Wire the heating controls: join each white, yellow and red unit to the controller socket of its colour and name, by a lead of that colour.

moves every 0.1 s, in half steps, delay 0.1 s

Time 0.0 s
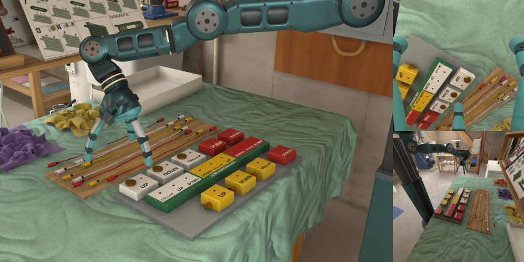C525 R456626495500600500421500562148t500416653i573542653m427542653e505548509

hold
B504500500
B513500501
B527500502
B541500503
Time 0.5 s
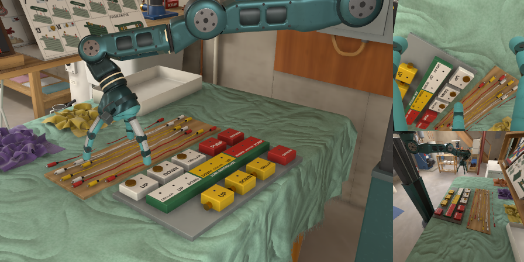C525 R453625497500600501421499561148t500416653i573542653m427542653e501548512

B552500503
B559500504
B564500504
B565500504
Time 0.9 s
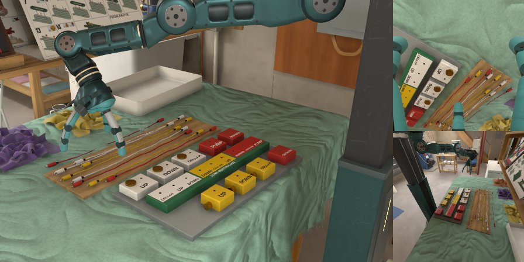C525 R433626511500600500421500561148t500416653i573542653m427542653e482548526

B563500504
B558500504
B550500504
B539500503
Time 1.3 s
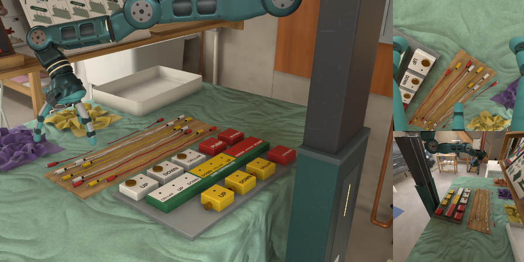C525 R414626525500600500420500560148t500416653i573542653m427542653e463548540

B526500502
B513500501
hold
hold
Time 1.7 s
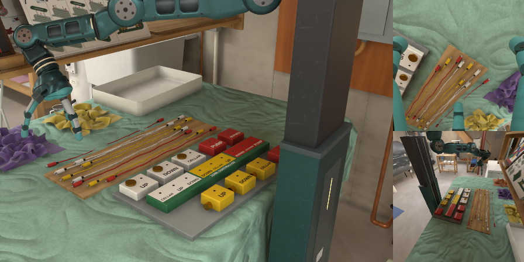C525 R408626528500600500420500559148t500416653i573542653m427542653e457548543

hold
hold
hold
hold
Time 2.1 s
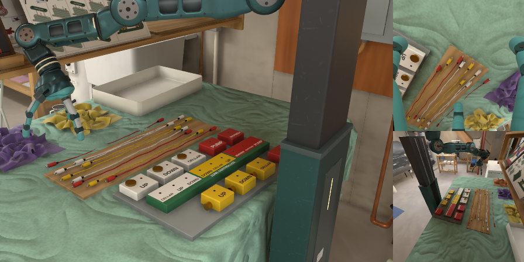C525 R409626528500600500420500560148t500416653i573542653m427542653e457548543

hold
hold
hold
hold
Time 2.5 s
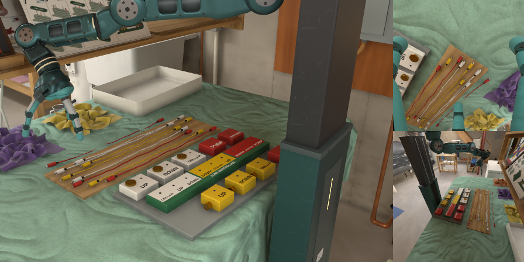C525 R409626528500600500420500560148t500416653i573542653m427542653e457548543

R498502504
R494510518502498503500
R488524546506492508500
R479540583511486514500
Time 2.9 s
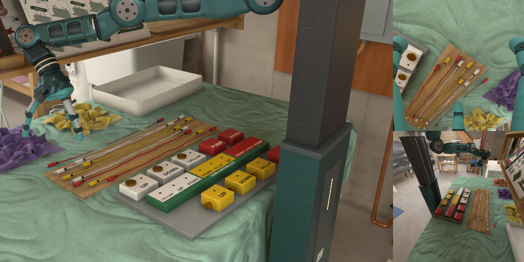C525 R407629534496600503418495556148t500416653i573542653m427542653e457550545

R475556619516478518500
R477566651521470519500
R487572674526464517500
R501570688531460514500e524564565
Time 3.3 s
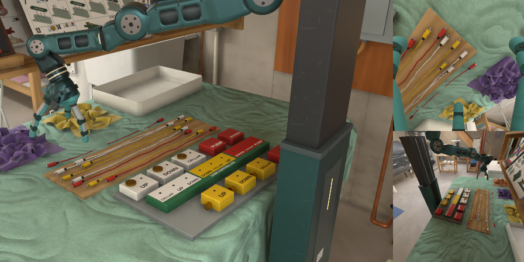C525 R403641562483598514410479539148t500416653i573542653m427542653e460562556

R522564689532458505500e534574565
R540556680532458498500
R553548664531462491500
R560540641527466486500
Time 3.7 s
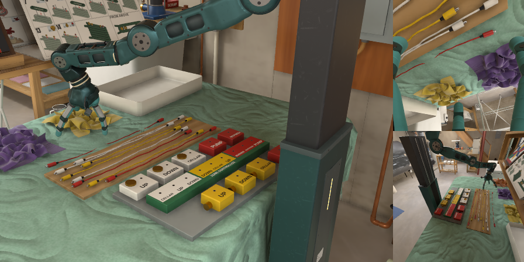C525 R410653599477593528403475506148t500416653i573542653m427542653e468577569

R557528611520472484500
R546518578516480488500
R528508544511490491500
R514504517
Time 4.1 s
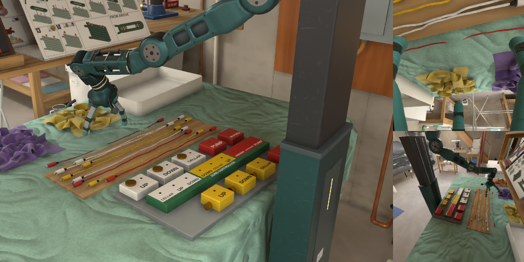C525 R420657617481592535402484489148t500416653i573542653m427542653e474584574

hold
hold
hold
R518478506501490482500t500503500i498499500m502499500
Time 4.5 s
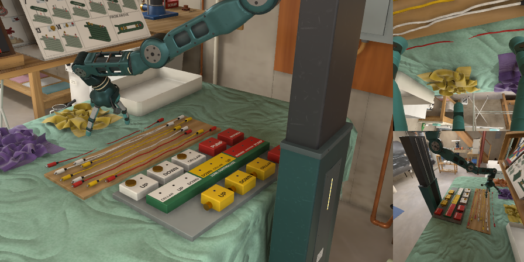C525 R420657617482592536402485489148t500416653i573542653m427542653e474584574

R538462516503482462500t500508500i493496500m507496500
R562468530503480452500t500512500i490494500m510494500
R583488541503484452500t500511500i490494500m510494500
R597506551502486455500t500508500i491495500m509495500
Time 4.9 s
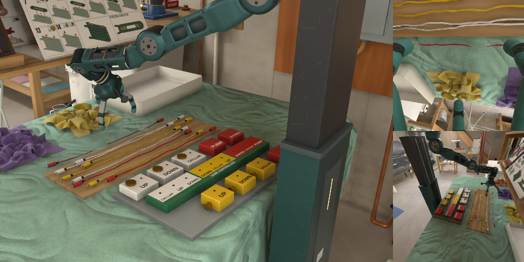C525 R433652623505593536404514476129t500427653i563536653m437536653e471579576

R600518556501486459500t500505500i491495500m509495500
R603524556499488460500t500504500i491495500m509495500
R604524551497490461500t500505500i491495500m509495500
R604522545497492461500t500507500i491495500m509495500
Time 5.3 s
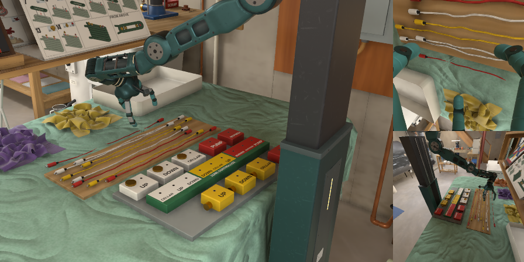C525 R455656634528589536415541467109t500434653i553530653m447530653e477585581

R609520541497494461500t500508500i490494500m510494500
R611514537496496462500t500509500i490494500m510494500
R613510533497500464500t500508500i490494500m510494500
R614508527498500466500t500508500i490494500m510494500
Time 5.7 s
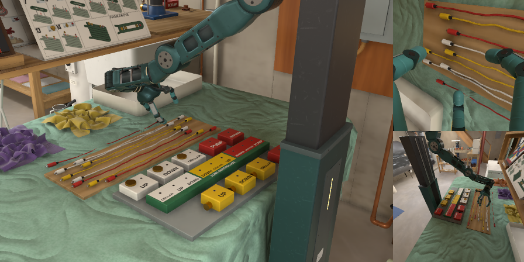C525 R481659643553578534431563463082t500445653i540523653m460523653e487594585

R614508525500500467500t500508500i489494500m511494500
R611514524503496475500t500509500i489494500m511494500
R603522523505490483500t500512500i489494500m511494500
R582536519503478498500t500512500i489494500m511494500
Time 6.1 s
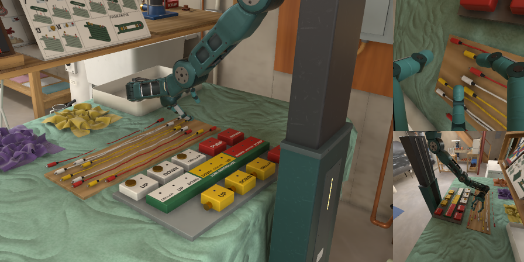C525 R501662647563569537443572462059t500455653i529517653m471517653e502607582

R554542516501472507500t500513500i489493500m511493500
R527528509501480507500t500513499i488493499m512493499
R507510502502492503500t500513499i494497499m506497499
Rt500513500i495497500m505497500
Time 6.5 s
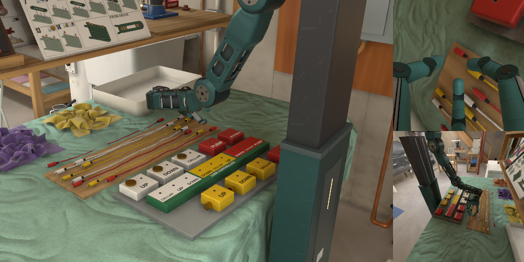C525 R509667650555571545446571455029t500471652i517510652m483510652e514615575

Rt500512500i497498500m503498500
Rt500502499i495497498m505497498
R500500500t500512494i482489490m518489490
R500504500t500502500i499499500m501499500
